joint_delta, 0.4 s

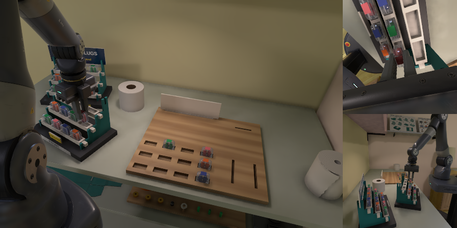R joints -30 28 109 0 43 -58, 364 179 866, 1 1 -100, 100 -3 1, 15. Torso joints 463. Base. Camera -40 -365 1320, 72 39 -58, 50 -86 5

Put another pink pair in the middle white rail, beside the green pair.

R500508503500488499498
